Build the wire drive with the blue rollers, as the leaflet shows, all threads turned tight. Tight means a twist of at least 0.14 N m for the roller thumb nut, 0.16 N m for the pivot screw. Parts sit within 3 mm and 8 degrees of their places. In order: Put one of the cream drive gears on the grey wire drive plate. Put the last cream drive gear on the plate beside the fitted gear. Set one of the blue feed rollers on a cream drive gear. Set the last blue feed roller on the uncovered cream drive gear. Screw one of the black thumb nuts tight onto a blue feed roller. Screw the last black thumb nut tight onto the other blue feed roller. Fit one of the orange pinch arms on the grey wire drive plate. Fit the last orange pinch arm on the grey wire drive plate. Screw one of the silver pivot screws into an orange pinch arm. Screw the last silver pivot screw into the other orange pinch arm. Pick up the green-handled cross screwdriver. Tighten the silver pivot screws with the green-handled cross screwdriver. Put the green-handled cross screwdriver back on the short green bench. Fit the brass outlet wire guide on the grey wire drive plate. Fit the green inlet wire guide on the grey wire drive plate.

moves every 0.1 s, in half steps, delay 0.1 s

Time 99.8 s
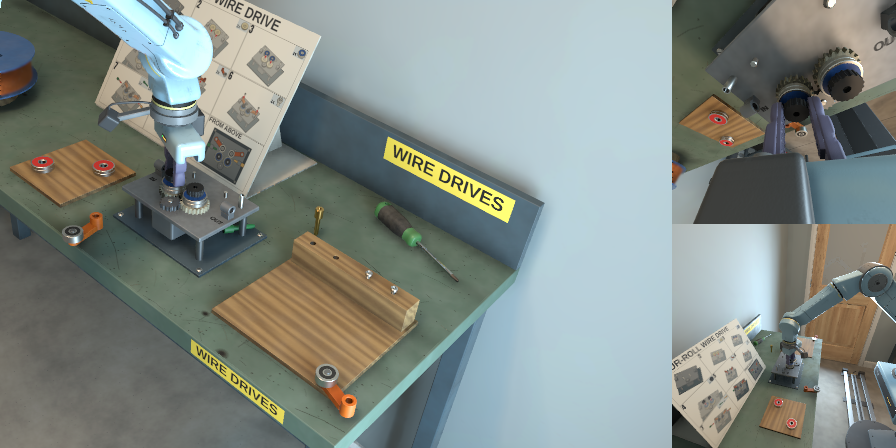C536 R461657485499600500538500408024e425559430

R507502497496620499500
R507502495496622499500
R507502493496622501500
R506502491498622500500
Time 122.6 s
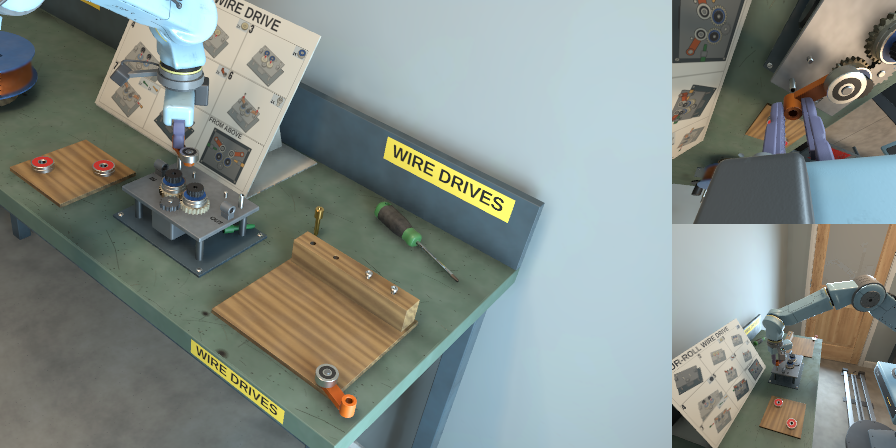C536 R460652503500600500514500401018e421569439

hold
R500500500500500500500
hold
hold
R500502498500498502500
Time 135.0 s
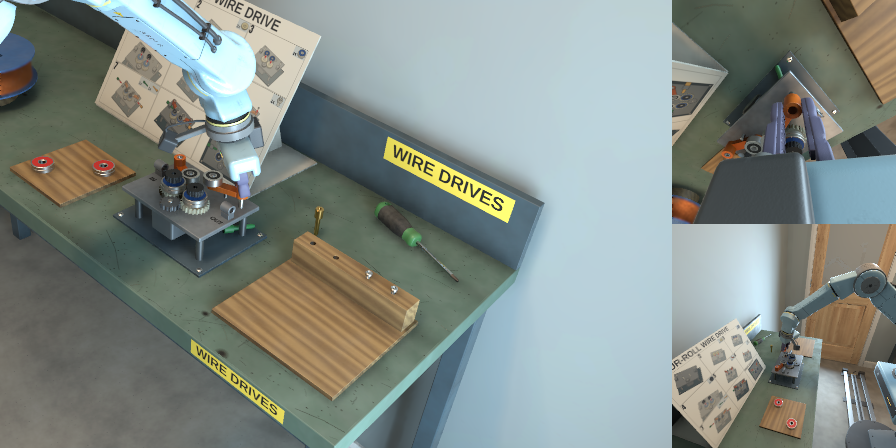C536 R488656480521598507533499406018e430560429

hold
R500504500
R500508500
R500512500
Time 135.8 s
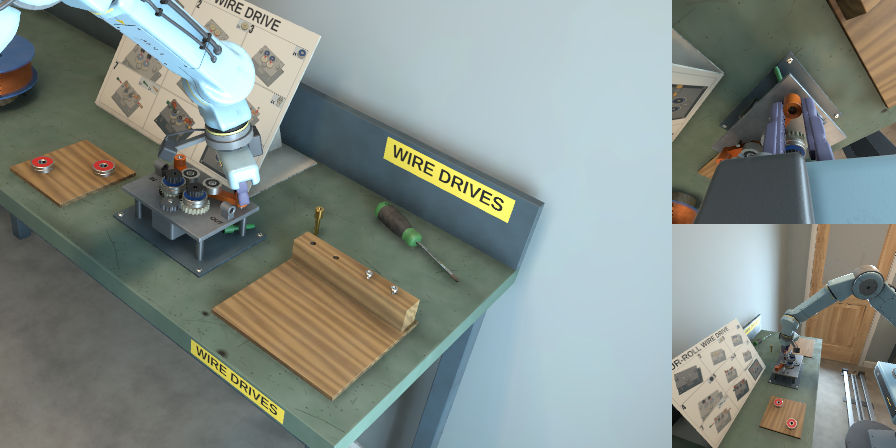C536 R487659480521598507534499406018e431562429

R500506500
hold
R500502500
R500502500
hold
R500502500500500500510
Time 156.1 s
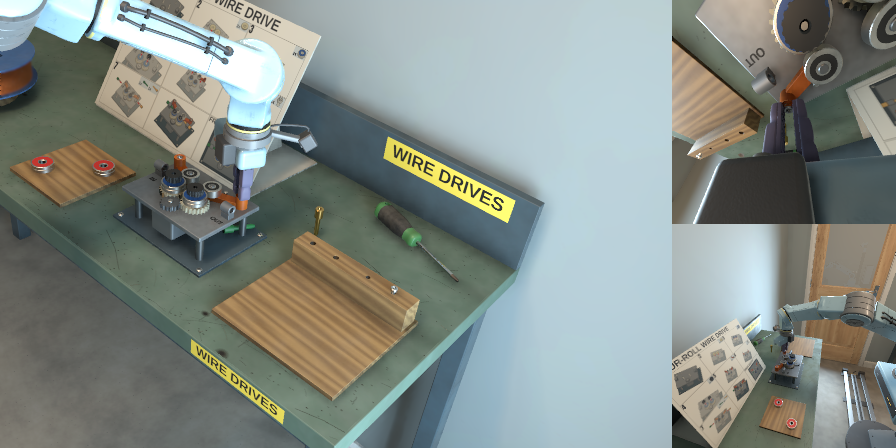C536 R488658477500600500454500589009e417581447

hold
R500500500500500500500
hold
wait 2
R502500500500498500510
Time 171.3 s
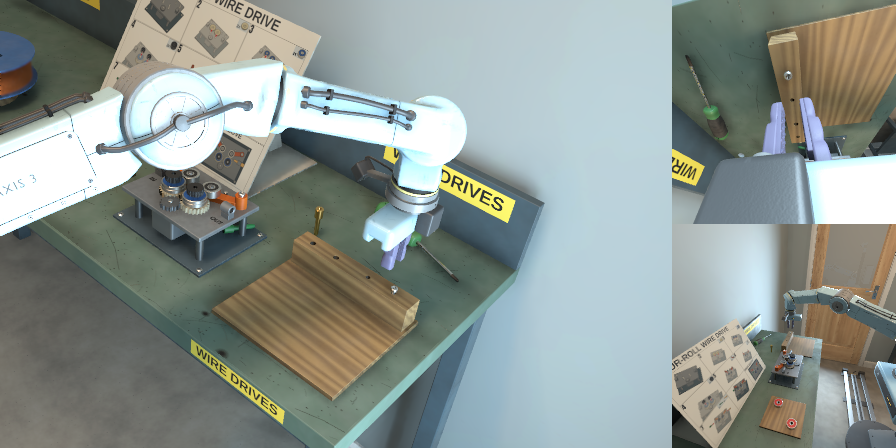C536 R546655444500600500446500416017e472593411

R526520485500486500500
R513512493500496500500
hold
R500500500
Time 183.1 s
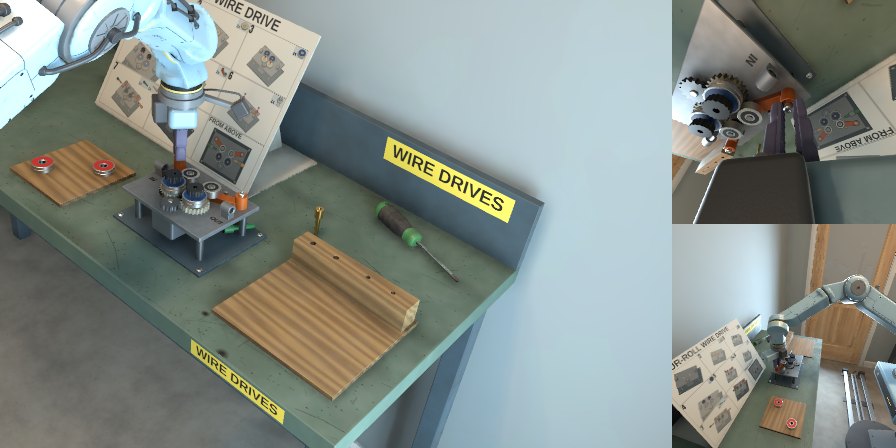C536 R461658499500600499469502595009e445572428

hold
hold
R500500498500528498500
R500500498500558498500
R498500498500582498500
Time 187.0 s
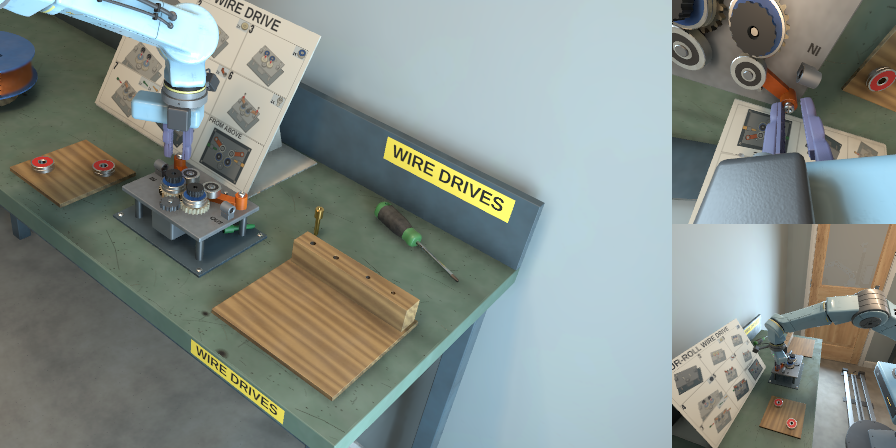C536 R462658500500600499400500507018e407578448

hold
R502500502498480500500
R506500501498452500500
R505500503500424500500
R501500506500404502500
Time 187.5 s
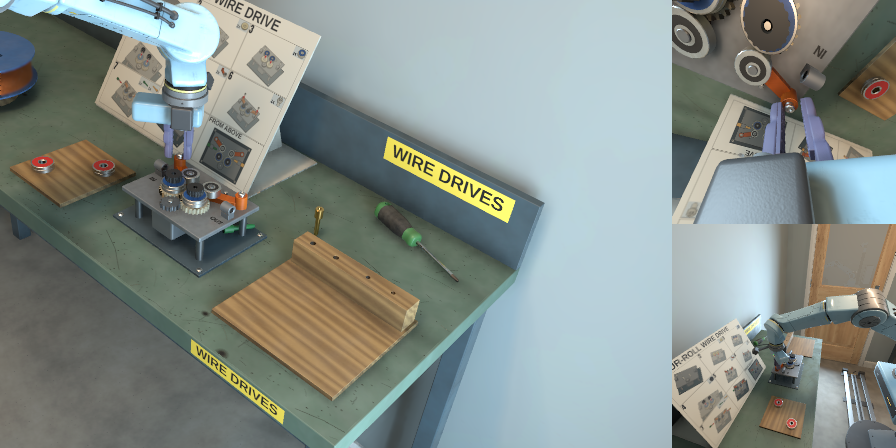C536 R462658500500600498400500496018e409577447

R495500507500392502500
R495500507498390502500
R493498505498388502500
R493500503500388502500
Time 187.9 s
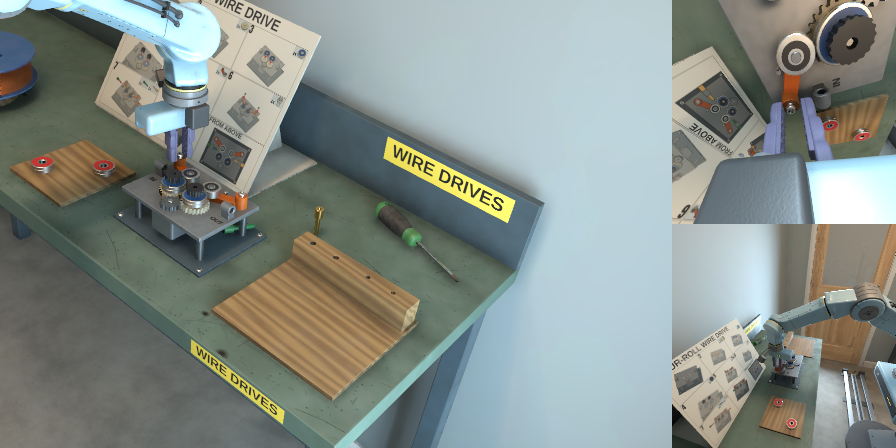C536 R462658501501600498435499424018e415574444

R492500500500388502500
R492500500498388502500
R492500500498390502500
R491500498501390504500
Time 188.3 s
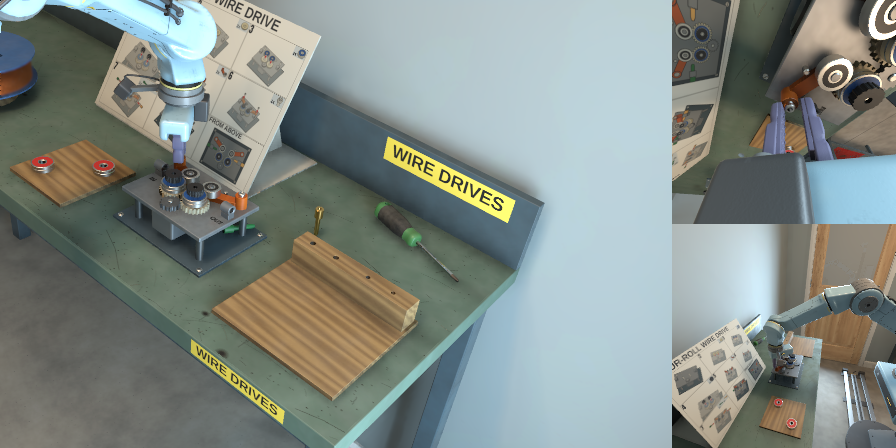C536 R460658501501600498514498401018e420571441

R493500495501388504500
R497498494500390502500
R497498493500388502500
R497500493500388502500
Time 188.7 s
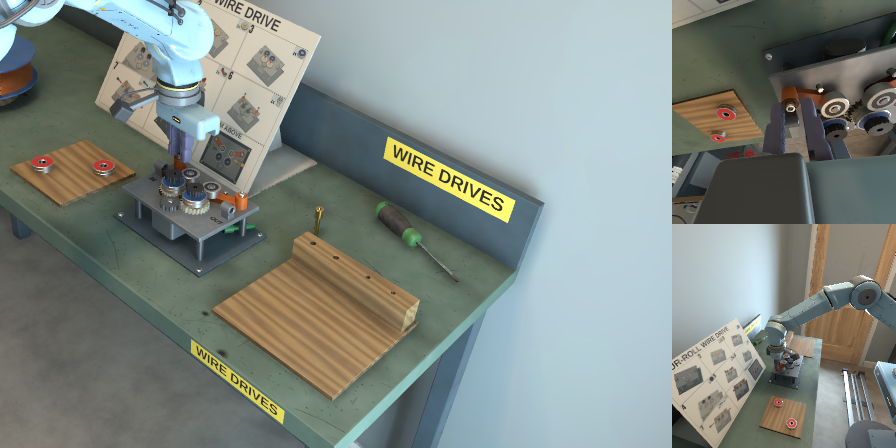C536 R459658501500600498582499443018e426569437

R499500492500388502500
R500500492500390502500
R502500491500388502500
R505500493500388502500
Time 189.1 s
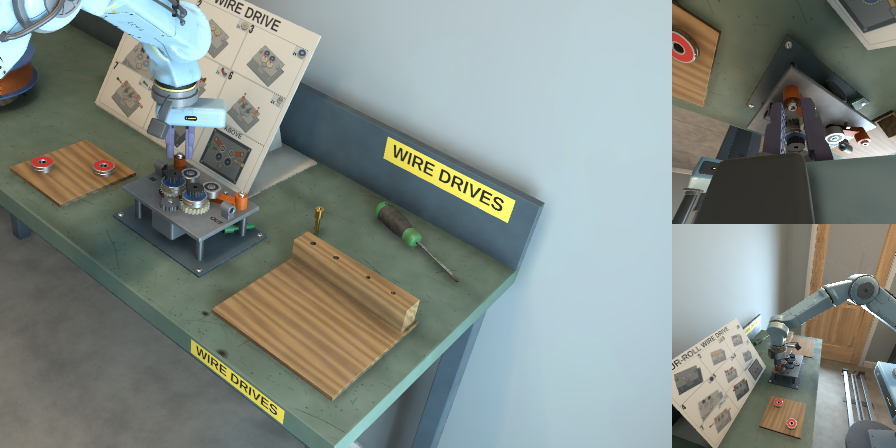C536 R459658499501600498597500524018e433568433

R505500495498390502500
R507500495500390502500
R506500497500402502500
R506500499500420502500
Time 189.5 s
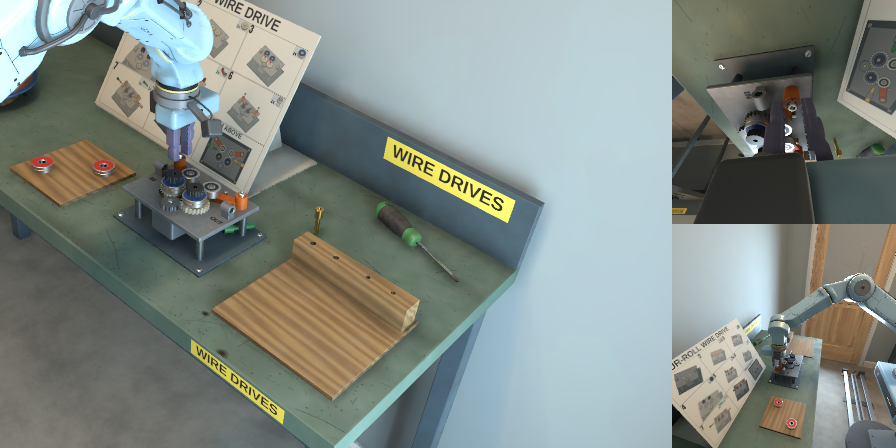C536 R460658498501600498548501588018e439569429

R503500504500452502500
R503502506500482500482
R501502504500496500500
hold
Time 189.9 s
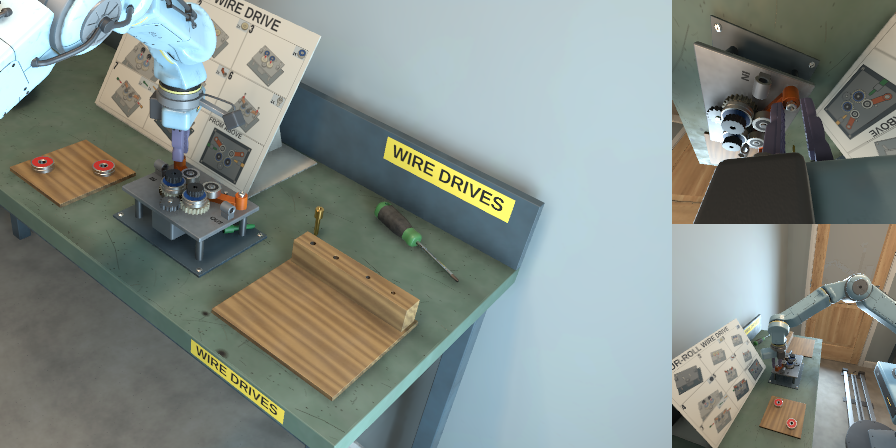C536 R461658498500600498511502599018e442570428

hold
hold
R500500498
R500500498500502500500
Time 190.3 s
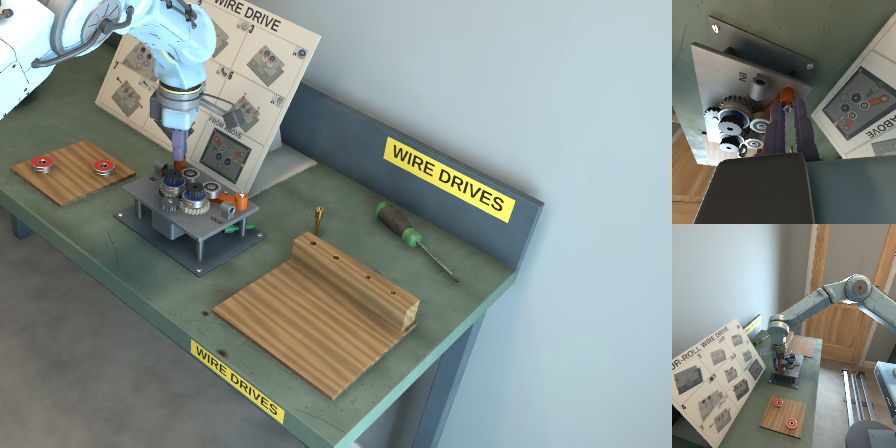C536 R461658499501600499510501600010e442571429

R500500498500522500500
R498500498500552500500
R498500498498578498500
R496500499498598498500
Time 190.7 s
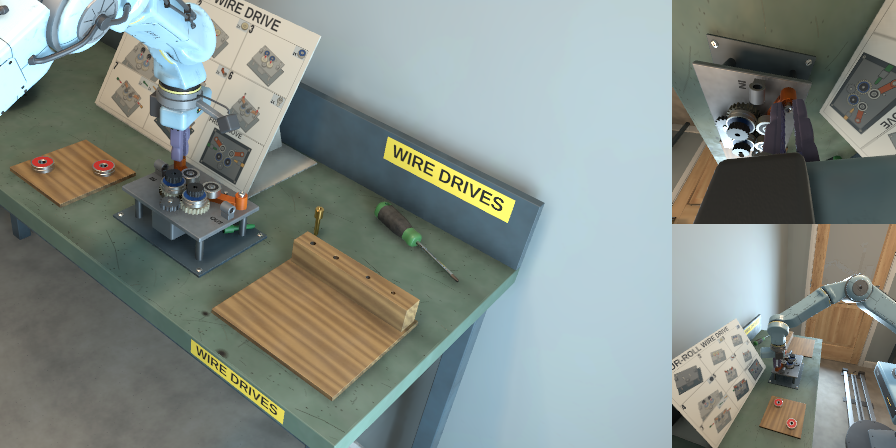C536 R460658499500600499534501594009e441570429

R496502501500610498500
R496502501499614496500
R496502501497614496500
R498502502498614498500
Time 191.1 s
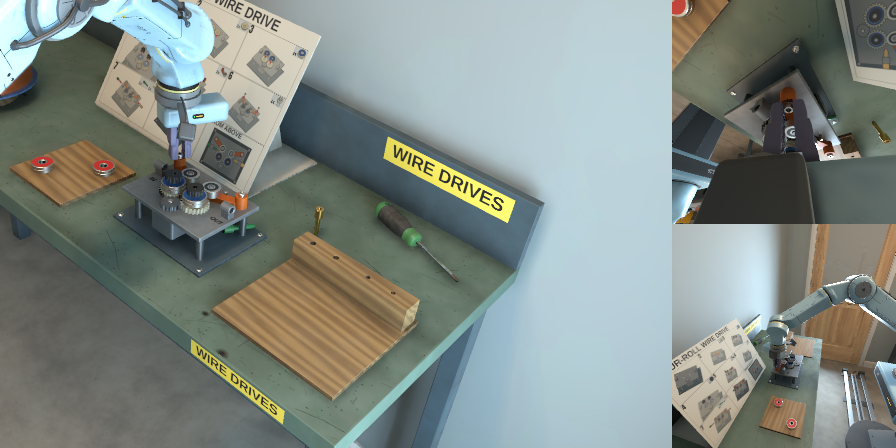C536 R460658499501600499591500541009e435569432

R498502502500616498500
R500502502500616498500
R500502502500616498500
R502502502498618498500
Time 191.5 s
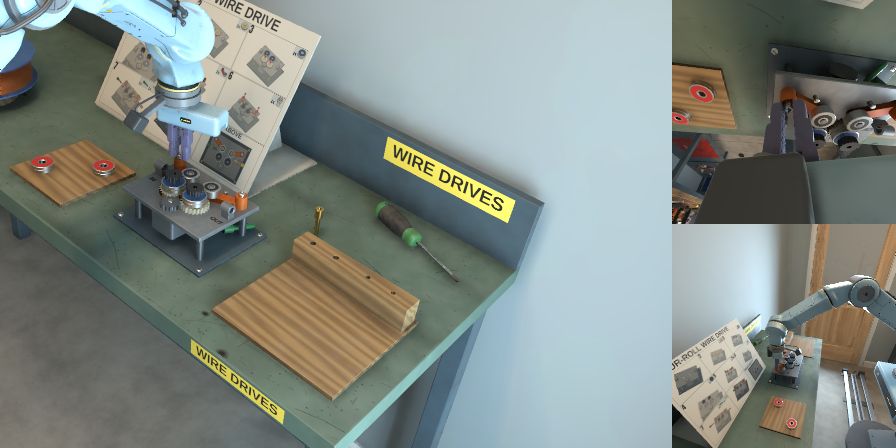C536 R460658500500600499591499458009e429569436

R502502502498618498500
R502502500498620498500
R504502499499622496500
R504504499499620496500
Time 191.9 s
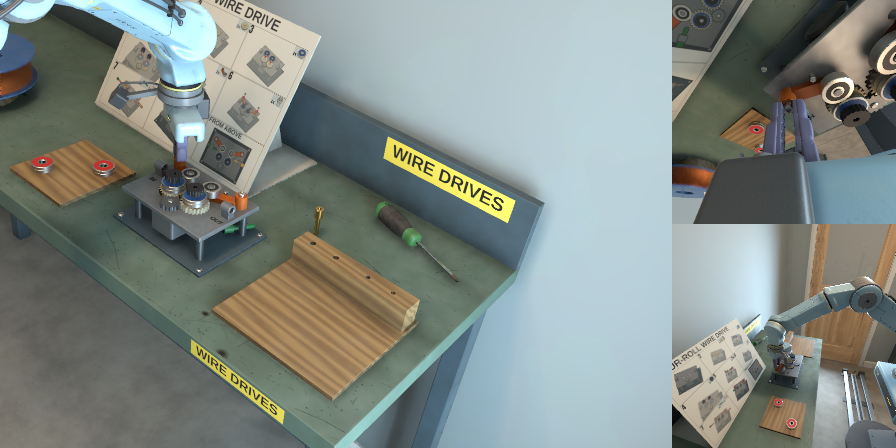C536 R460658501500600499525499403009e423571439

R504504497500620498500
R506504497500620498500
R505504495500620498500
R505504495500620498500
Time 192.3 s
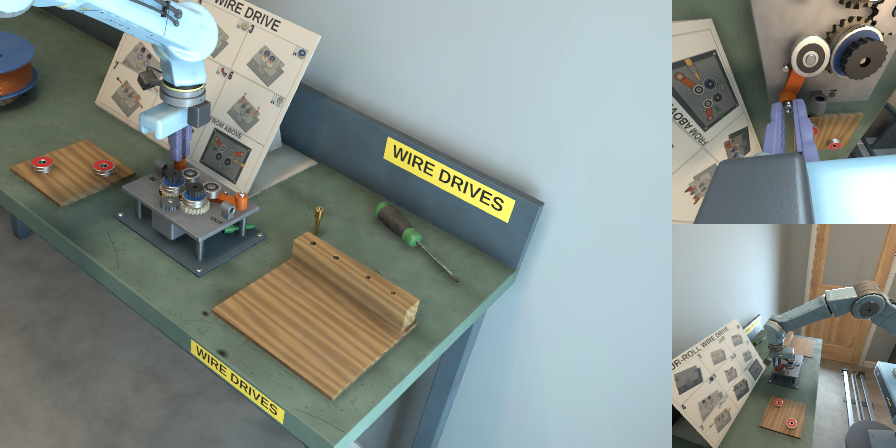C536 R461658501501600499441499419009e416573443

R503504493500622498500
R503504493500622498500
R503504493499620496500
R500504492497622496500
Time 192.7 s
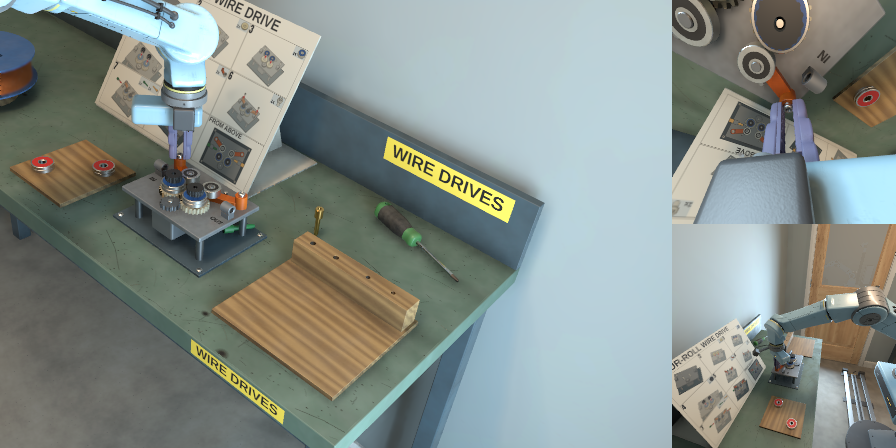C536 R462658500500600499400500496009e409576447

R500504492498614498500
R501504494500596498500
R501504494499572496500
R501504496497538496500
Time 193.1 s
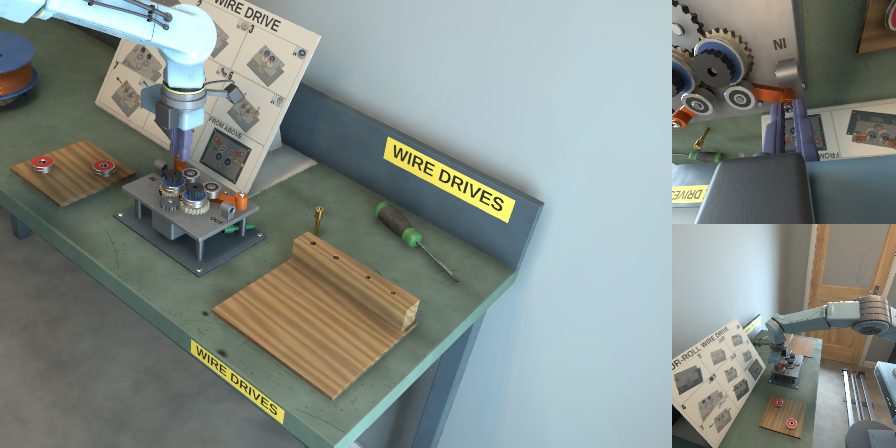C536 R461658499500600499425500566009e403581450

R501504496498512498500
hold
hold
R500500500500500500500
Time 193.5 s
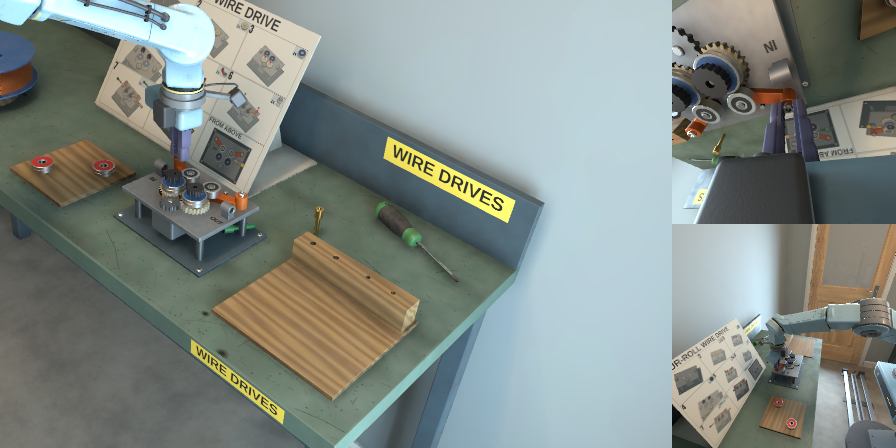C536 R461658499500600499432501574009e401582451

hold
hold
hold
R500500500500500500510
R500500500500500500508
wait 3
R500500500
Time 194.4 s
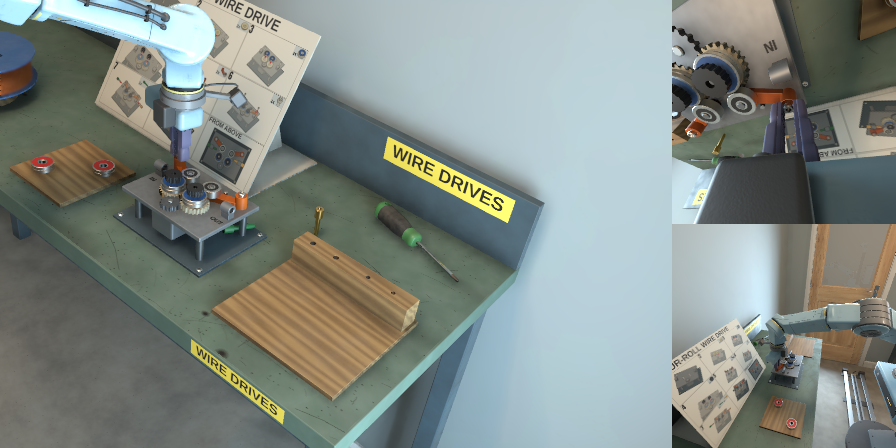C536 R461658499500600499432501574013e401582451

R500500500500496500500
R504500497498472500500
R507500497498442500500
R508500500500414502500
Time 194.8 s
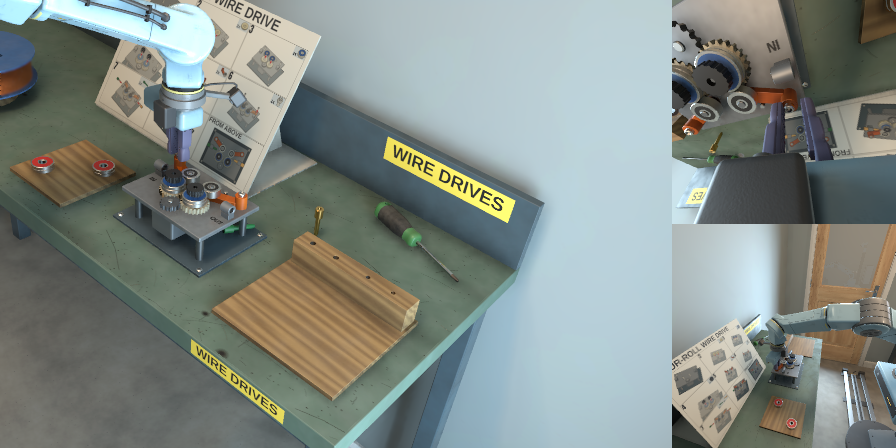C536 R462658499501600498426502567018e402582450

R505500507501394504500
R501500508501386504500
R500500508500386502500
R498500509498384502500
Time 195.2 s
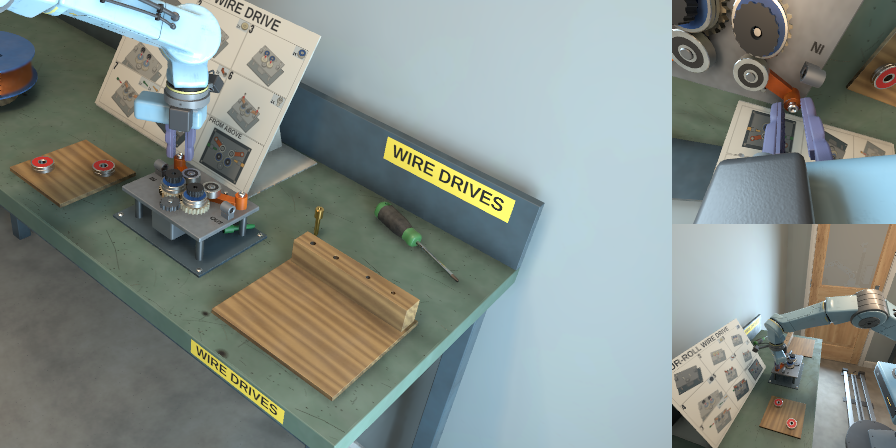C536 R463658500500600499401501511018e409577447

R496500509498384502500
R493500507500384502500
R491500504501384504500
R493500503499384504500
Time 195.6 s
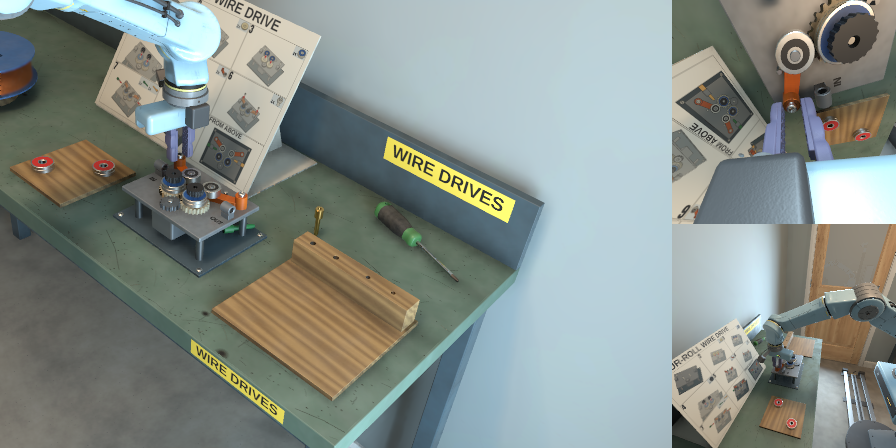C536 R462658501501600498435499424018e415574444

R492500501498384502500
R492500500500384502500
R491500498500384502500
R493500495500384502500
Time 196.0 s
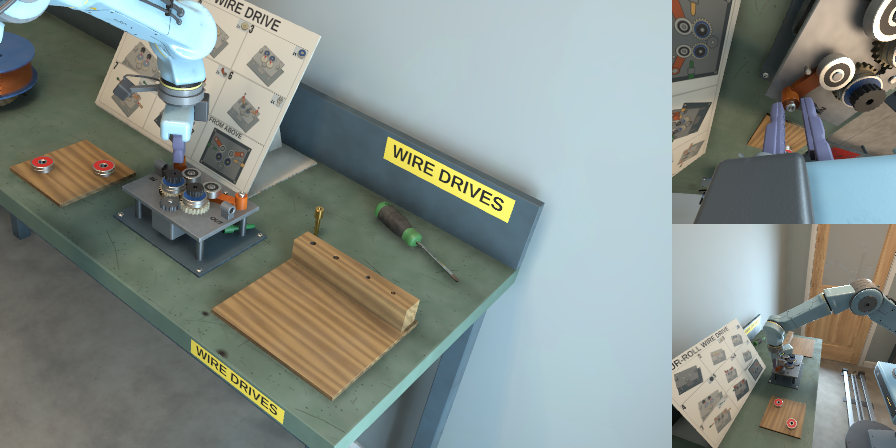C536 R460658502501600498517498401018e421572441

R493500495500386502500
R495500493498386502500
R497498493498384502500
R497498493501384504500
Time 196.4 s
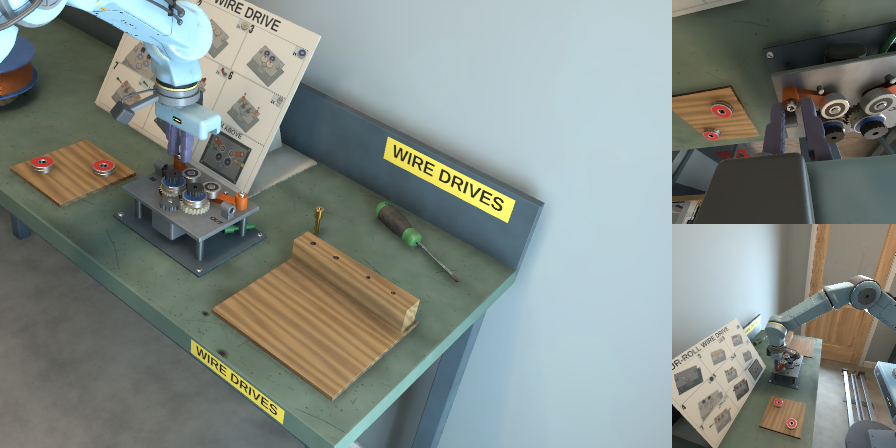C536 R459658500501600498586498450018e427569437

R500500492501386504500
R502502491500386502500
R503500493500390502500
R505498493500388502500
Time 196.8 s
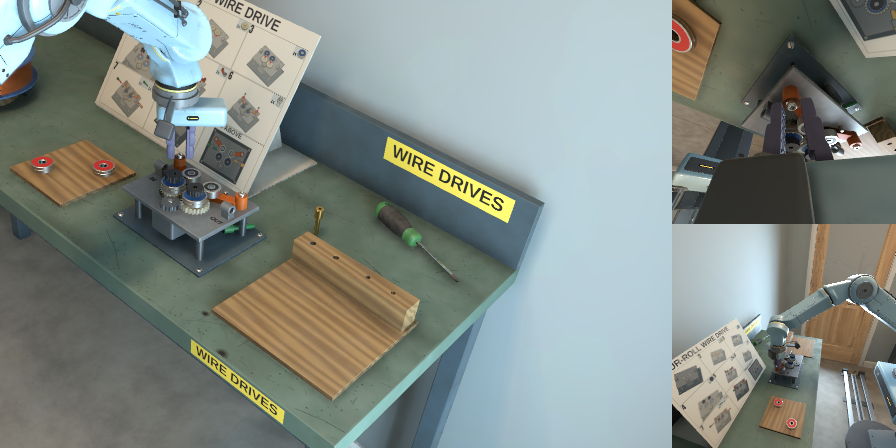C536 R459658499501600498595500533018e434569433

R507500495500392502500
R506500497500404502500
R504500497500422502500
R504502501500450502500
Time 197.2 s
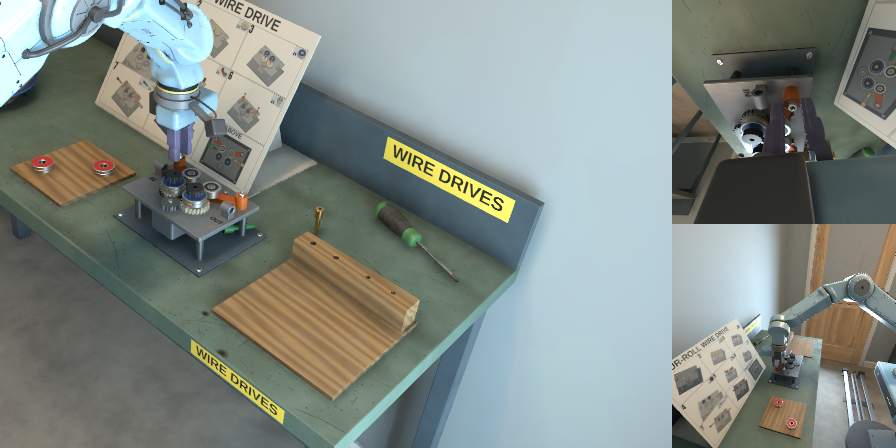C536 R460658498501600498550501586018e440569429

R503502506500482500482
R501502506500498500500
hold
hold
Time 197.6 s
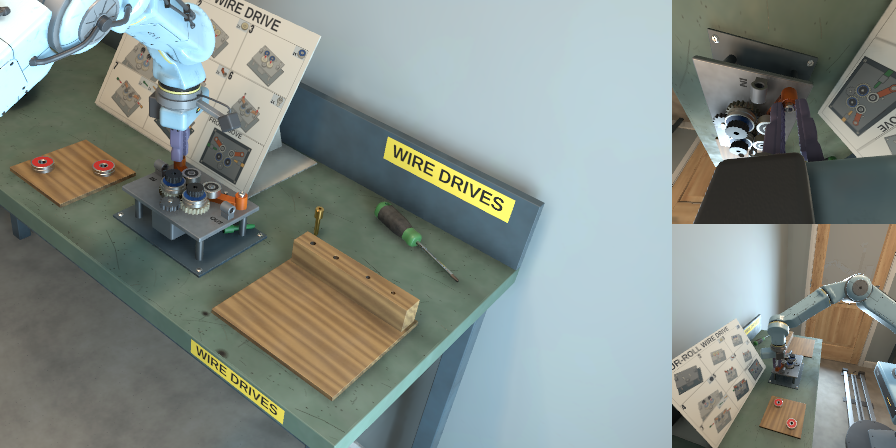C536 R460658498501600498522501597010e442571429

R500500498500502500500
R500502498500524500500
R498502498500554500500
R498502498498582498500
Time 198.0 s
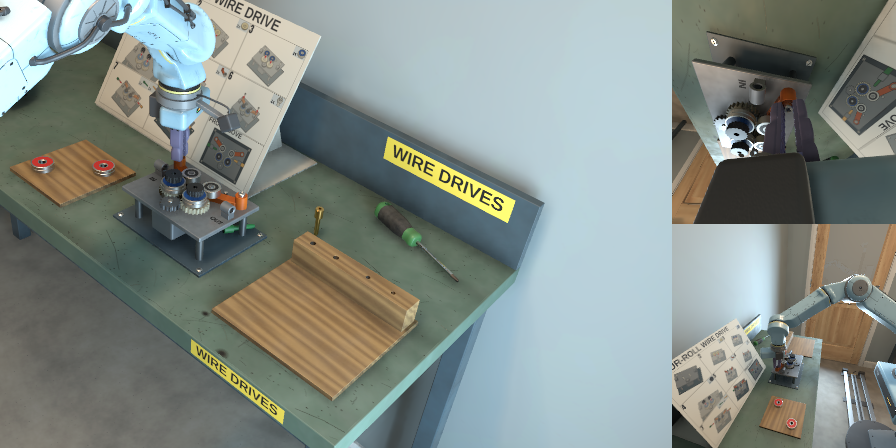C536 R460658499501600499529501596010e441570429

R496502501498600498500
R496502501500610498500
R496502501499612496500
R498502500497614496500
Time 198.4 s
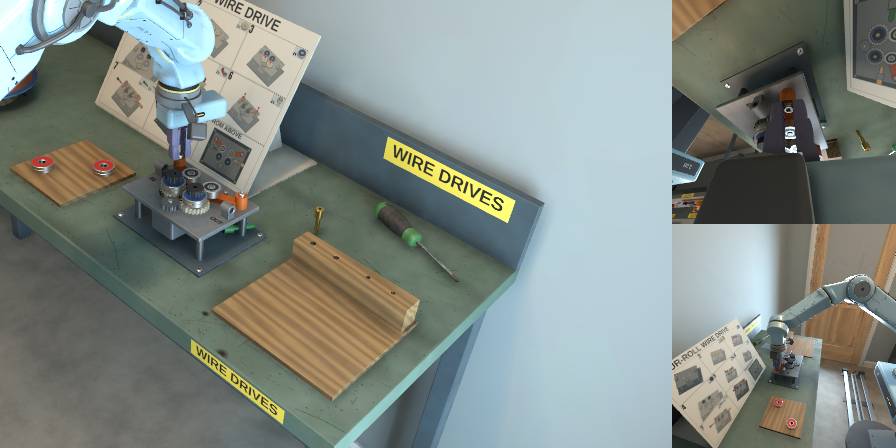C536 R460658499500600499583500555010e436569432

R498502500498616498500
R498502502500616498500
R500502502498618498500
R500502502498620498500
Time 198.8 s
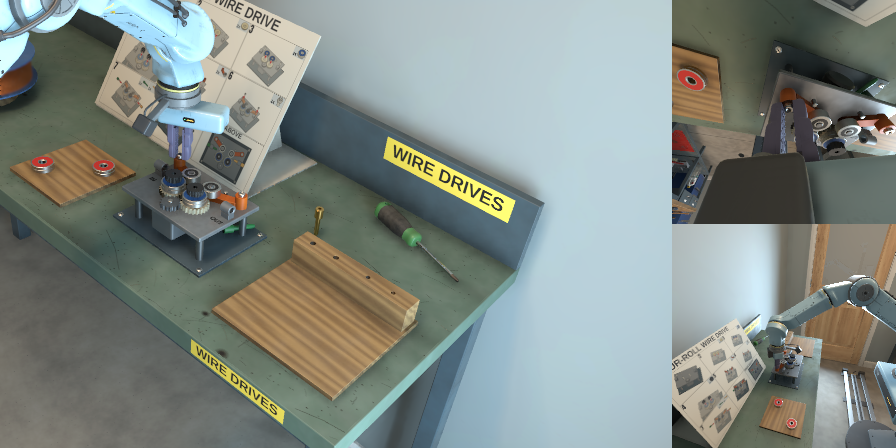C536 R460658500501600499597499475010e430569435

R502504500500622498500
R502504500500622498500
R502504500498620498500
R504504499498620498500
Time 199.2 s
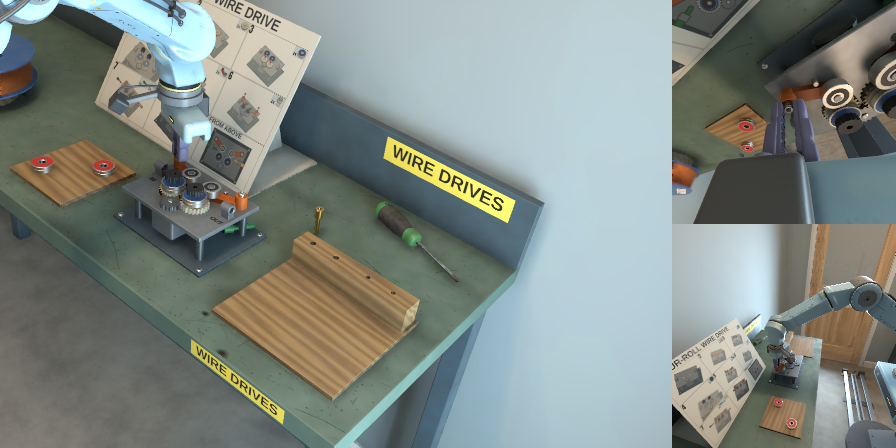C536 R460658501501600500551499414010e423570439

R504504497498622498500
R504504497500622498500
R503504495500622498500
R503504495500620498500
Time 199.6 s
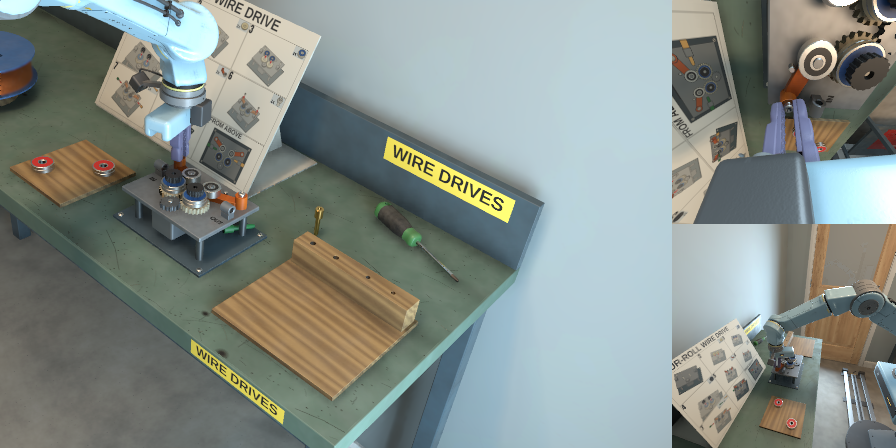C536 R461658501501600498465499406010e417573443

R503504493500622498500
R503504493499622496500
R503506493497620496500
R501506494498620498500
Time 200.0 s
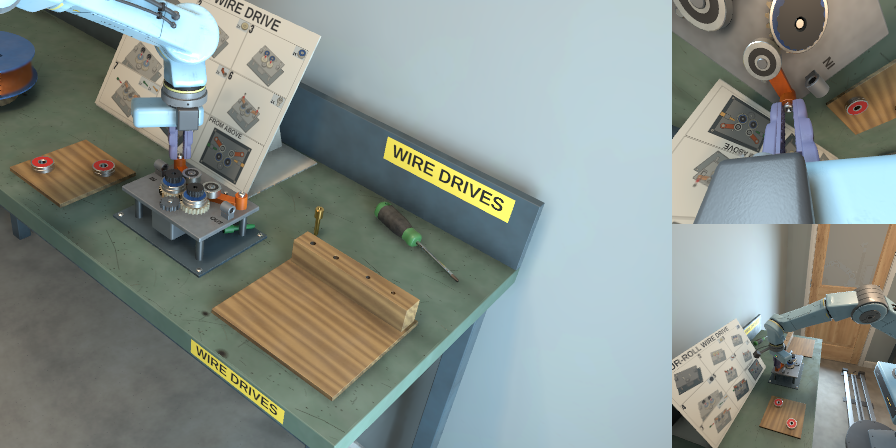C536 R462658500500600499405500469010e410576446

R501506494499620496500
R501506494499612496500
R499506494499594496500
R501506496499566496500
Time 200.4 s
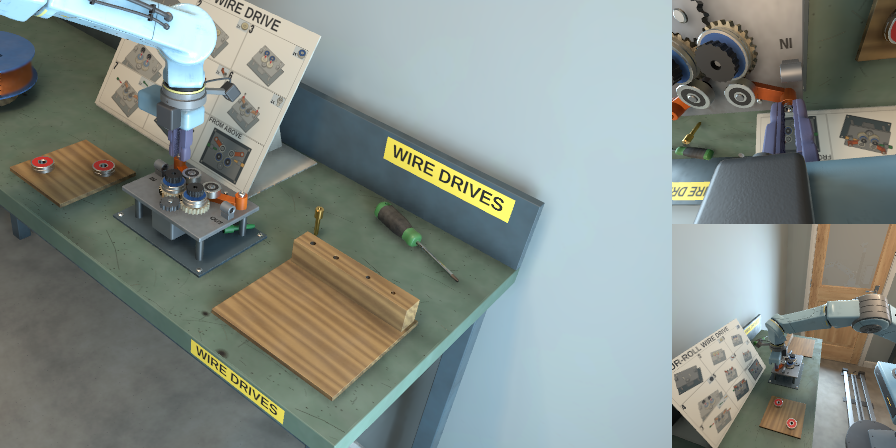C536 R461658499500600499421501561010e403581450

R501506496498532498500
hold
hold
R500500500500500500500
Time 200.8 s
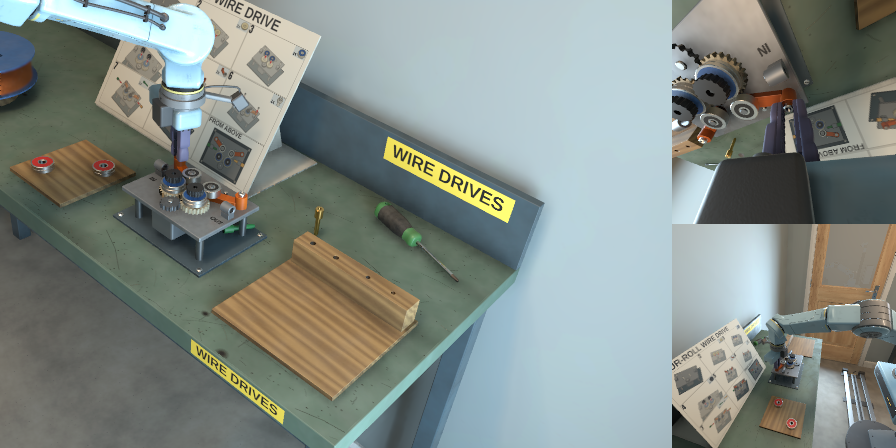C536 R461658499500600499442501581010e401583451

hold
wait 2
R500500500500500500510
R500500500500500500507
hold
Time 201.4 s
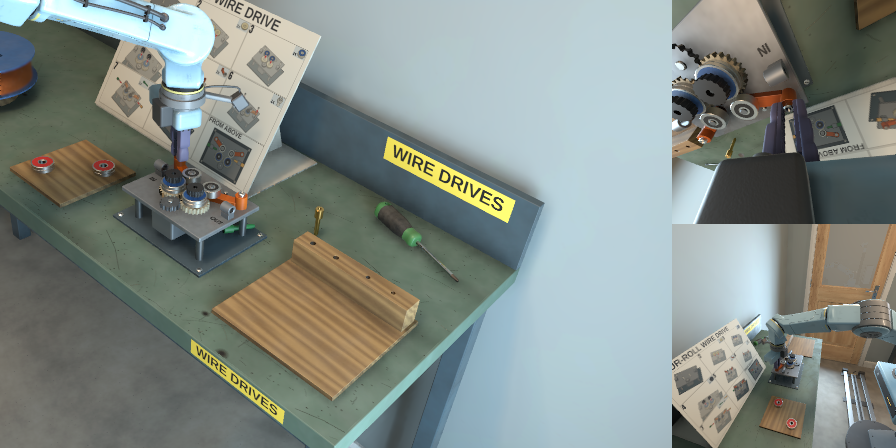C536 R461658499500600499442501581012e401583451

R500500500
hold
R504500497498480500500
R507502497498452500500
R510502498500424500500
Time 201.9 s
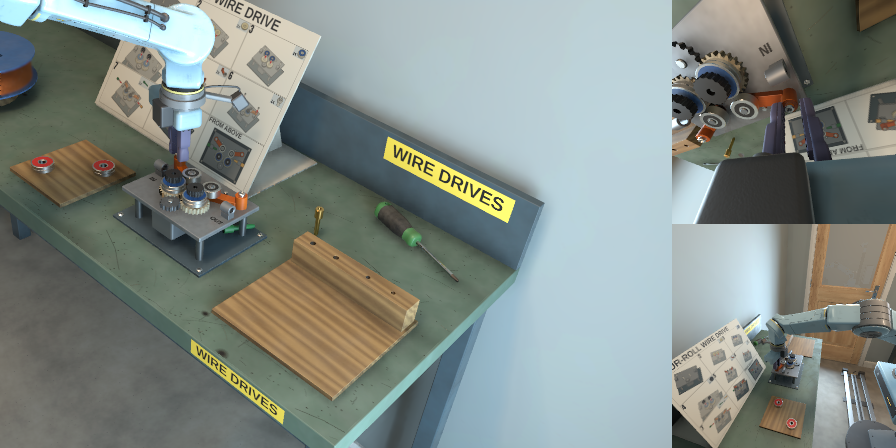C536 R461658499500600499441501580017e401582451

R507502503500402502500
R503502507498392502500
R501502508498388502500
R500502508501386504500
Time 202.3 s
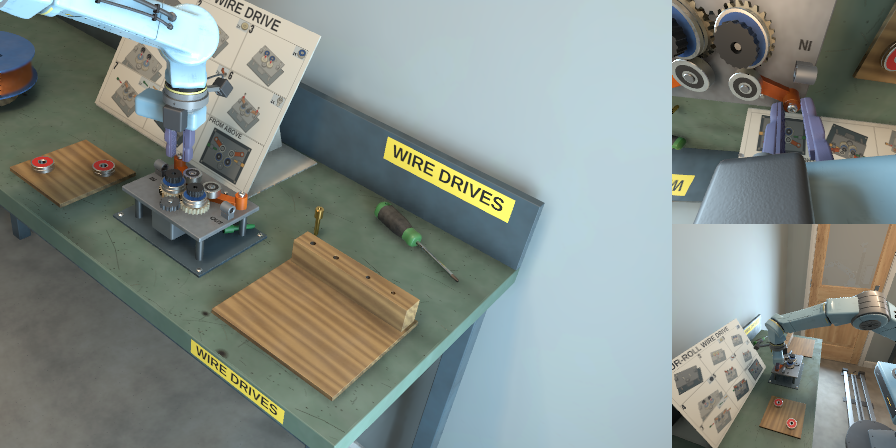C536 R463658499501600498405501532018e407578448

R500502508501386504500
R496502509500386502500
R493502507498386502500
R491502506498388502500
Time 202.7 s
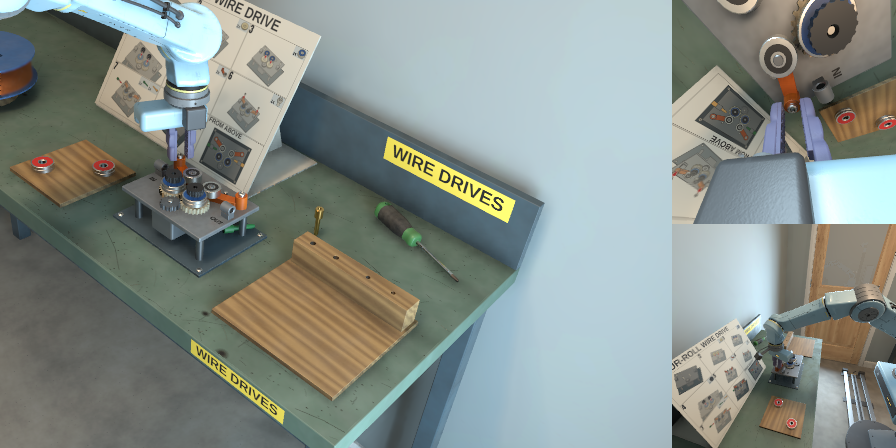C536 R463658501501600499419500441017e414575445

R491502506500390502500
R490502502500402502500
R494502499498418502500
R495502497498450502500
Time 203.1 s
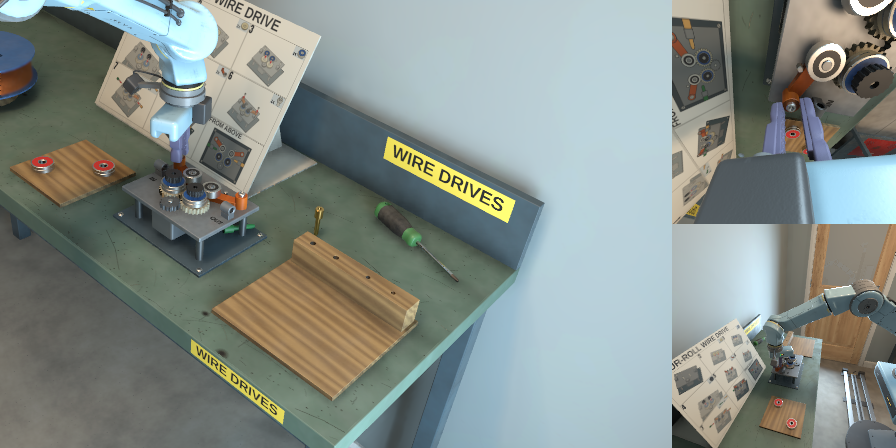C536 R461658502501600499487499401017e419572442

R497504494500480500483
R499504494
hold
hold
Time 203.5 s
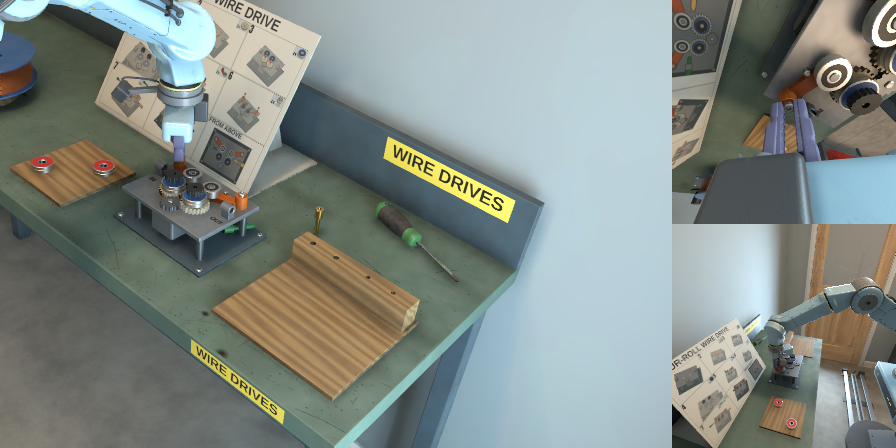C536 R460658501501600499511499401010e421571440

hold
R502504498498522500500
R504504499498550500500
R504504497500580498500
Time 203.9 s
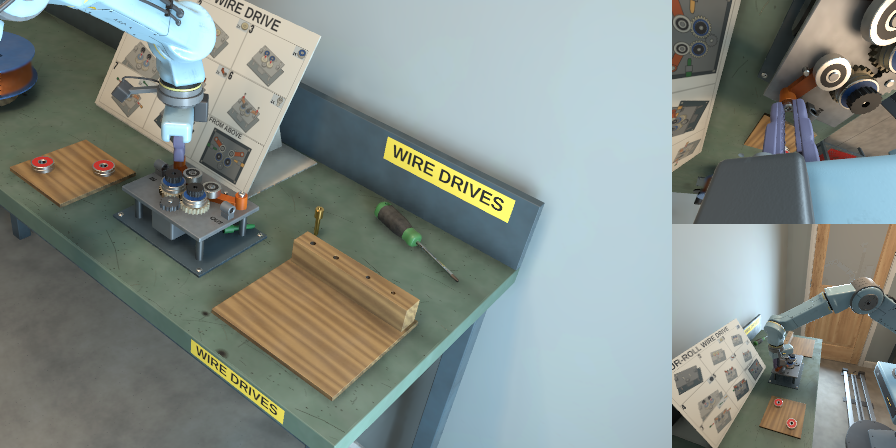C536 R460658501501600498505498400009e420571441

R506504497500602498500
R505504495500614498500
R505504495500618498500
R505504493499618496500
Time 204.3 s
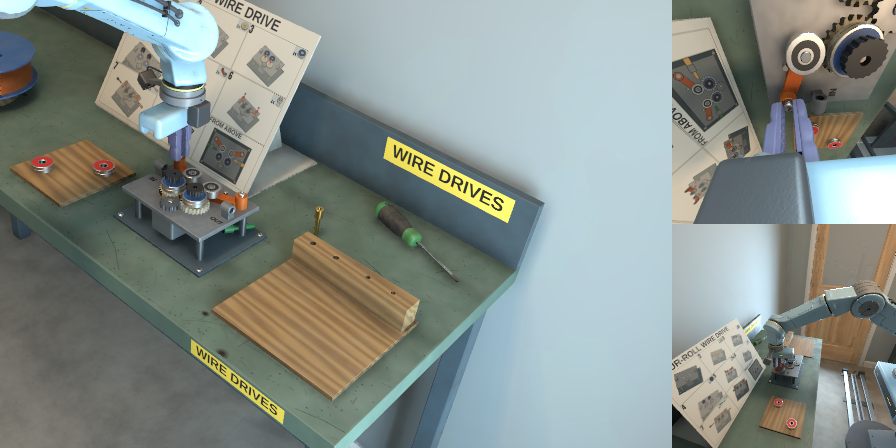C536 R461658501500600499441499419009e416573443

R505504493497618496500
R504506491498616498500
R502506491500616498500
R502506489499616496500
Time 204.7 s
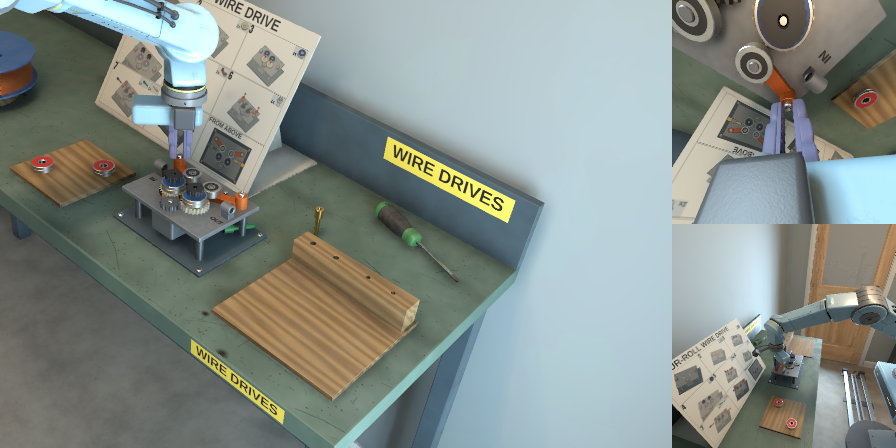C536 R462658500500600499400500492009e409576447

R500506490497616496500
R500506492498604498500
R499506492498584498500
R501506494497554496500
